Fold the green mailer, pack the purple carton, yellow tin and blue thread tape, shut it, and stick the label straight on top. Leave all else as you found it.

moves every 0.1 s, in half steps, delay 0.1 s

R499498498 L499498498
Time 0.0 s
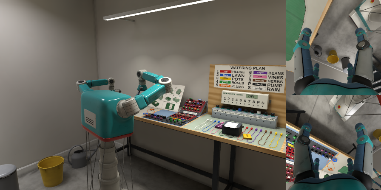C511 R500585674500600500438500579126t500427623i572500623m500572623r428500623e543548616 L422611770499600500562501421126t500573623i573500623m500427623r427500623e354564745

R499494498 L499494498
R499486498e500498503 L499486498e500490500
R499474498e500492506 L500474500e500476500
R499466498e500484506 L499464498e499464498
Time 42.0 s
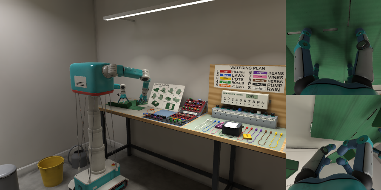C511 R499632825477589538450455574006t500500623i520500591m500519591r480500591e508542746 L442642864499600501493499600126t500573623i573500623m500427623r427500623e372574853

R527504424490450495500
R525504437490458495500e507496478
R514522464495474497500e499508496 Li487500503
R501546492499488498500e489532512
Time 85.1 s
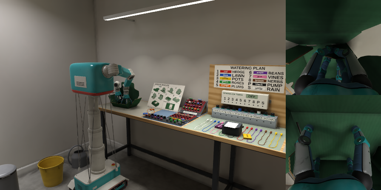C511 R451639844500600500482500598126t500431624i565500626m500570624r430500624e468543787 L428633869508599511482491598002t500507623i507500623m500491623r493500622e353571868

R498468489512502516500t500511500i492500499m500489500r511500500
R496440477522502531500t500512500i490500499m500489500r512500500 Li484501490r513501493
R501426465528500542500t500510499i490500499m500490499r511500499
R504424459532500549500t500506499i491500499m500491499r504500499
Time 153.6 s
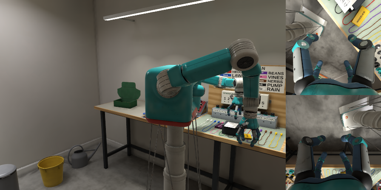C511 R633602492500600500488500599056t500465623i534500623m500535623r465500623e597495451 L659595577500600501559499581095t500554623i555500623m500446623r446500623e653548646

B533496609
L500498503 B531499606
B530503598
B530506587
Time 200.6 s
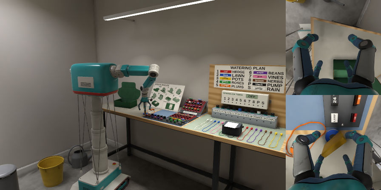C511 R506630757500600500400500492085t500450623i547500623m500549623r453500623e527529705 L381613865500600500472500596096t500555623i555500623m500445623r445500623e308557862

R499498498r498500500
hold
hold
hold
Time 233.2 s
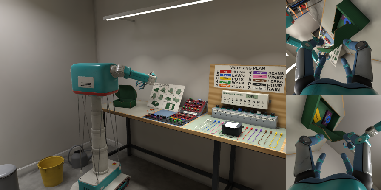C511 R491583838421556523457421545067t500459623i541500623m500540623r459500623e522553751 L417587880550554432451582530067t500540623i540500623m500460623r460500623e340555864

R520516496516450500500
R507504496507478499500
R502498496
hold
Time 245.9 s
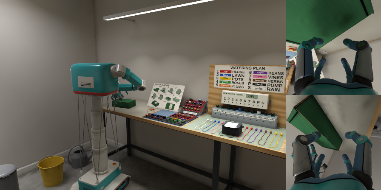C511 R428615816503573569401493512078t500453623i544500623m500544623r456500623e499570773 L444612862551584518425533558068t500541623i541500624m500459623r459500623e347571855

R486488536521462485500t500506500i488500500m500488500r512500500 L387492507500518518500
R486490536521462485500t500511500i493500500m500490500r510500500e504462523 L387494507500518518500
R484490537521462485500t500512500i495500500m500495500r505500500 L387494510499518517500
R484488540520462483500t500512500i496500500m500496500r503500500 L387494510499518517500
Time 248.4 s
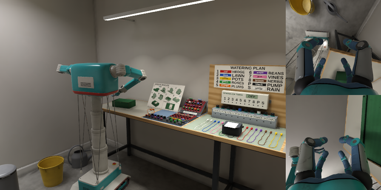C511 R412605854432534565468566432044t500471623i529500623m500528623r471500623e500546786 L333607871500600500463500593068t500541623i541500624m500459623r459500623e270529845

hold
hold
hold
B500500499
B500500496
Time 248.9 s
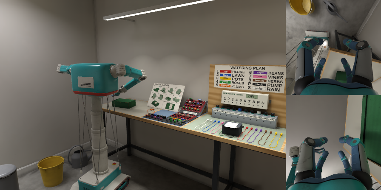C511 R412605854432534565468566432044t500471623i529500623m500528623r471500623e500546786 L333607871500600500463500593068t500541623i541500624m500459623r459500623e270529845

B500500490
B499500484
B499499478
B499498473
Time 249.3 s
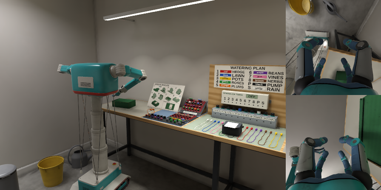C511 R414605854434535567467566433044t500471623i529500623m500528623r471500623e500546784 L335607872500600500465500594068t500541623i541500624m500459623r459500623e272529847

R502498499 L502498499 B499497470
B499497466
L501498502 B499496462
B498495457
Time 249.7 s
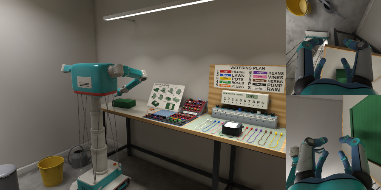C511 R422605851440534572461566436044t500471623i529500623m500528623r471500623e502546774 L345607876500600500474500596068t500541623i541500624m500459623r459500623e280529857

B498493454
B498492448
L503498500 B497491444
R502498499 B497489441
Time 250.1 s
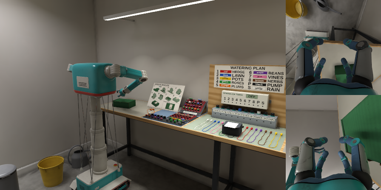C511 R434605846450534580453566442044t500471623i529500623m500528623r471500623e503546758 L361607881500600500487500599068t500541623i541500624m500459623r459500623e294529871

B497487436
B498485432
L502498499 B498484428
B498482426
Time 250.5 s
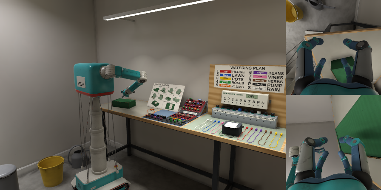C511 R449605836466534587443566451044t500471623i529500623m500529623r471500623e500546737 L383607883500600500505500600068t500541623i541500624m500459623r459500623e315529886

R500498500502502499500 B499480423
B500478419
R502498499500500500500 B500476418
B501474415
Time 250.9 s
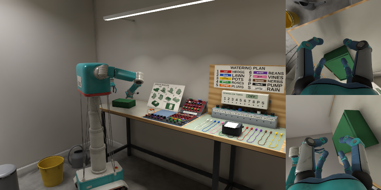C511 R463605821486534593434567466044t500471623i529500623m500529623r471500623e492546714 L410607881500600500526500596068t500541623i541500624m500459623r459500623e344529899

L500498500 B502472413
B502469419
B502467423
B501465422
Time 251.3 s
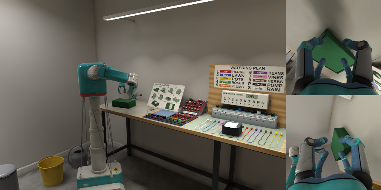C511 R478605799511534593427566484044t500471623i529500623m500529623r471500623e478546688 L443607871500600500551500586068t500541623i541500624m500459623r459500623e383529906

B501462427
R500498500 B501460424
B501458422
B500455429
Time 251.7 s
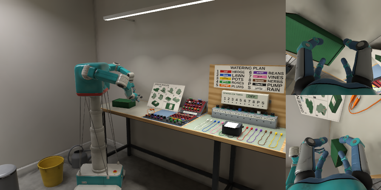C511 R487605774535534587426567504044t500471623i529500623m500529623r471500623e458546667 L472607854500600500572500570068t500541623i541500624m500459623r459500623e424529902

B499453432
B499450434
L499498498 B499447436
B499445438
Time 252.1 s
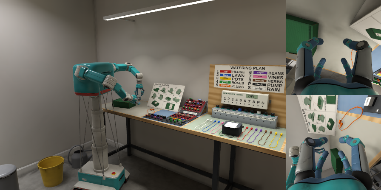C511 R490605749556534575429567523044t500471623i529500623m500529623r471500623e434546653 L496607830500600500587500549068t500541623i541500624m500459623r459500623e462529888

B499443442
B498440445
B497438448
B497435451
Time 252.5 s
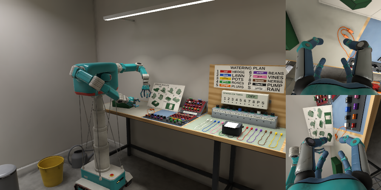C511 R488605724573534560436567539044t500471623i529500623m500529623r471500623e411546645 L513607801500600500596500526068t500541623i541500624m500459623r459500623e494529867

B498433453
L498498501 B497431457
B496429460
B496427459
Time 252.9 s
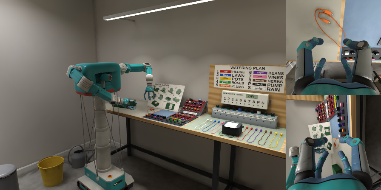C511 R482605705583534544445566551044t500471623i529500623m500529623r471500623e390546642 L521607775500600500600500507068t500541623i541500624m500459623r459500623e516529844

B496426444
R494496502 L497496503 B498426428
B501425426
B504426450
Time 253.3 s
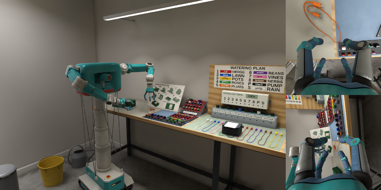C511 R474604697588534534452567557044t500471623i529500623m500529623r471500623e376546644 L522607762500600500600500495068t500541623i541500624m500459623r459500623e525529829

R503496503 B507427479
L504500517 B508425494
R501496507 B506424497
B505423499
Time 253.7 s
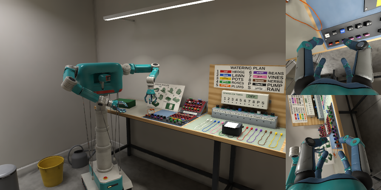C511 R465605681592534519462567564044t500471623i529500623m500529623r471500623e358546646 L522607738500600500598500478068t500541623i541500624m500459623r459500623e536529804

B504423492
B503423488
B504422493
hold
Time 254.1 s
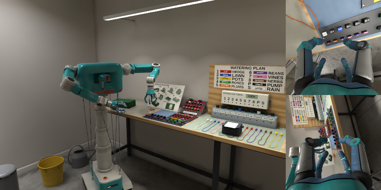C511 R464605679592534518463566565044t500471623i529500623m500529623r471500623e358546647 L522607735500600500597500477068t500541623i541500624m500459623r459500623e537529802

B507422504
B512422520
R502496506500498500500 L502498506 B516422526
B520422531
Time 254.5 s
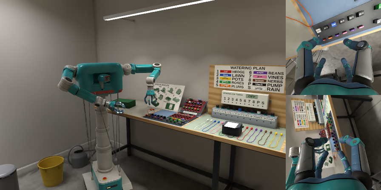C511 R461605674593534513466566567044t500471623i529500623m500529623r471500623e353546646 L522607727500600500596500472068t500541623i541500624m500459623r459500623e540529793

B526423536
B531424541
B536425545
B540427547
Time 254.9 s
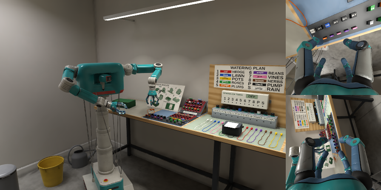C511 R466605667593534516464566566044t500471623i529500623m500529623r471500623e359546637 L526607721500600500597500474068t500541623i541500624m500459623r459500623e543529787

B544428549
B549430552
L501498502 B553432554
B557434556
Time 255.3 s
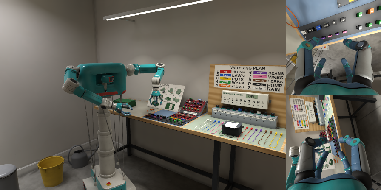C511 R478605656592534521461567563044t500471623i529500623m500529623r471500623e373546619 L535607713500600500598500480068t500541623i541500624m500459623r459500623e548529780

R501498502 B561437558
B564439560
B567442560
B570444561
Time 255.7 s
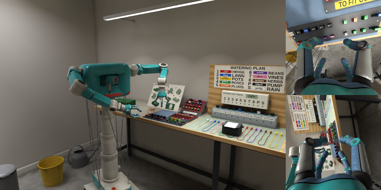C511 R497605642589534529455566560044t500471623i529500623m500529623r471500623e395546596 L548606704500600500599500488068t500541623i541500624m500459623r459500623e555529772

B572447563
B575449564
B576452564
B578455565
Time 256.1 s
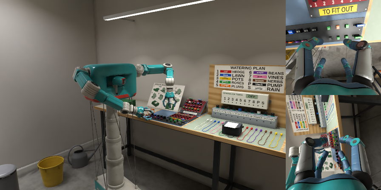C511 R520605626586534538450566555044t500471623i529500623m500529623r471500623e423546571 L564606694500600500600500498068t500541623i541500624m500459623r459500623e565529762

B578457565
L500498503 B578460564
R501498502 B578463564
B579466564
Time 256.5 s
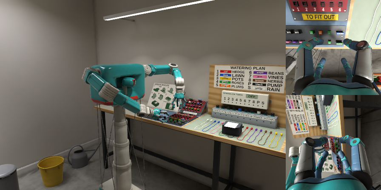C511 R546605612582534547444566549044t500471623i529500623m500529623r471500623e456546547 L584607684500600500600500509068t500541623i541500624m500459623r459500623e577529752

B576468564
B573471563
B571473562
B567476560
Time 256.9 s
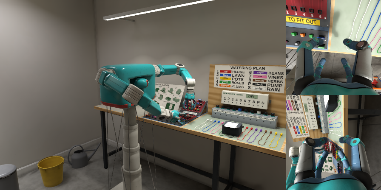C511 R575605600576534555439566543044t500471623i529500623m500529623r471500623e492546526 L605607676500600500598500520068t500541623i541500624m500459623r459500623e590529742

L501498502 B564478559
B561481558
B557483557
B553485555
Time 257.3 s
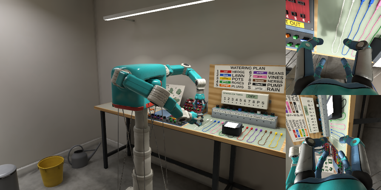C511 R601605592571534562435566537044t500471623i529500623m500529623r471500623e526546511 L624607670500600500596500529068t500541623i541500624m500459623r459500623e603529735

B549488552
B544489550
R497496503 B540491549
B535493547
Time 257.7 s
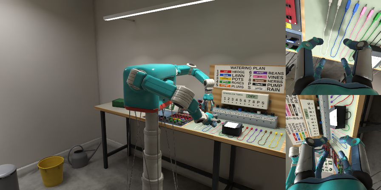C511 R623605588566534567432566532044t500471623i529500623m500529623r471500623e553546501 L639607667500600500593500536068t500541623i541500624m500459623r459500623e614529730

B531494544
B526496541
B520497538
B515498530
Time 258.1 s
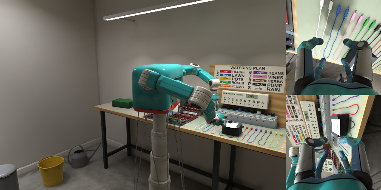C511 R637605586562534571431566528044t500471623i529500623m500529623r471500623e573546496 L649607667500600500591500541068t500541623i541500624m500459623r459500623e619529728

B511499519
B506500513
L500498500
hold
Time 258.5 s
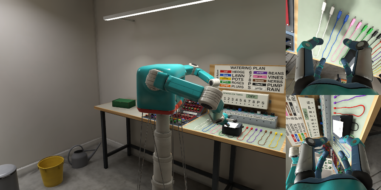C511 R642605589558534574429566525044t500471623i529500623m500529623r471500623e583546495 L650607670500600500589500546068t500541623i541500624m500459623r459500623e617529730

R496496501 L497496500
hold
hold
hold
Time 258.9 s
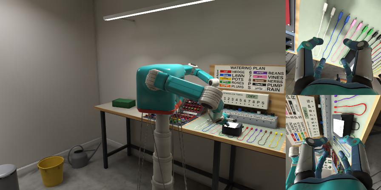C511 R642605590557534574429566524044t500471623i529500623m500529623r471500623e583546495 L649607670500600500589500547068t500541623i541500624m500459623r459500623e617529730

hold
hold
hold
R524540522500498500500 B500500500
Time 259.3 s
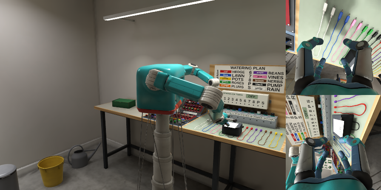C511 R642605590557534574429566524044t500471623i529500623m500529623r471500623e583546495 L649607670500600500588500547068t500541623i541500624m500459623r459500623e617529730

R546578545500496500500
R541576544
R530556535499498498500
R518538521
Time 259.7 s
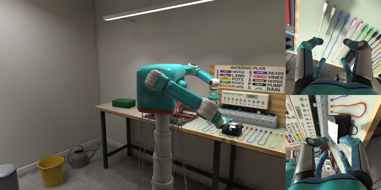C511 R649617597556534575429566523044t500471623i529500623m500529623r471500623e580565504 L649607670500600500588500547068t500541623i541500624m500459623r459500623e617529730

R508520506
hold
hold
hold
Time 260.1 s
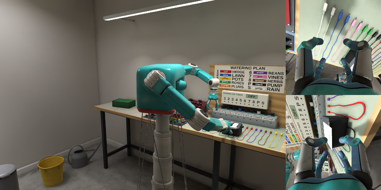C511 R652623599556534575429567522044t500471623i529500623m500529623r471500623e574578510 L649607670500600500588500547068t500541623i541500624m500459623r459500623e617529730

R510500512t500505500i495500500m500495500r504500500
R522504523500502500500
R523504527t500505500i495500500m500495500r504500500
R520500523t500505500i495500500m500495500r504500500
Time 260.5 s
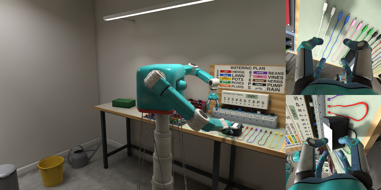C511 R655624601556535575429566523037t500475623i526500623m500526623r474500623e574580515 L649607670500600500588500547068t500541623i541500624m500459623r459500623e617529730

R512498516t500505500i495500500m500495500r504500500
R506496510502500499500t500505500i495500500m500495500r504500500
Rt500505500i495500500m500495500r504500500
Rt500505500i495500500m500495500r504500500
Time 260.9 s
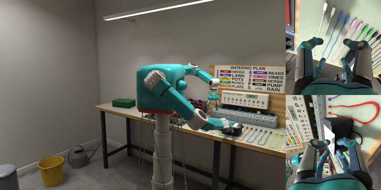C511 R658624605557534575429567523026t500481623i520500623m500520623r478500623e574582521 L649607670500600500588500547068t500541623i541500624m500459623r459500623e617529730

Rt500505500i494500500m500495500r504500500
Rt500505500i494500500m500495500r505500500
Rt500505500i494500500m500495500r505500500
Rt500505500i494500500m500494500r505500500
